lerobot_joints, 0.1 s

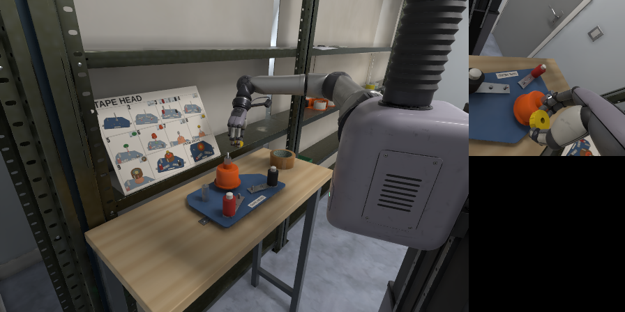R joints 123 78 53 88 -47 -82 -86, 428 -325 1053, 1 0 -100, 0 100 0, 25, tips 13 19 104, 20 58 105, 5 57 106, -8 36 47. Torso joints 845. Base. Camera 148 439 1370, 33 -85 -41, -93 -37 2
{"j1.pos": 123.1, "j2.pos": 78.2, "j3.pos": 53.2, "j4.pos": 88.0, "j5.pos": -46.8, "j6.pos": -82.0, "j7.pos": -86.4, "grip.pos": 32, "thumb_x.pos": 12.8, "thumb_y.pos": 19.5, "thumb_z.pos": 104.2, "index_x.pos": 19.7, "index_y.pos": 57.6, "index_z.pos": 105.1, "middle_x.pos": 4.6, "middle_y.pos": 57.5, "middle_z.pos": 105.5, "ring_x.pos": -8.4, "ring_y.pos": 35.7, "ring_z.pos": 47.4, "t1.pos": 845.5, "forward.pos": 0.0, "left.pos": 0.0, "turn_left.pos": 0.0}

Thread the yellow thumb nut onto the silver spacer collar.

{"j1.pos": 120.7, "j2.pos": 68.6, "j3.pos": 55.8, "j4.pos": 88.4, "j5.pos": -41.9, "j6.pos": -87.1, "j7.pos": -94.3, "grip.pos": 14, "thumb_x.pos": 13.7, "thumb_y.pos": 31.1, "thumb_z.pos": 101.5, "index_x.pos": 19.1, "index_y.pos": 52.4, "index_z.pos": 104.5, "middle_x.pos": 5.5, "middle_y.pos": 51.8, "middle_z.pos": 104.0, "ring_x.pos": -8.4, "ring_y.pos": 34.9, "ring_z.pos": 48.3, "t1.pos": 845.2, "forward.pos": -0.1, "left.pos": 0.0, "turn_left.pos": 0.0}
